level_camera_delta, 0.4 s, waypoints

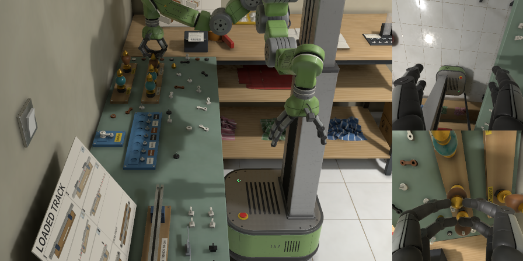R -195 916 1976, -1 100 0, -98 -1 18, 17, tips 18 -17 131, 18 16 131, -18 9 128, -18 -9 128. L 296 807 1162, 0 100 0, -100 0 -7, 126, tips 18 74 147, 18 -74 147, -18 -74 147, -18 74 147. Base. Camera 1016, 0 56 83, 100 1 0

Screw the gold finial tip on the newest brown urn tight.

R502501501500515500505t500497500i500503500m500503500r500497500 L500500501500502500500 B500501500
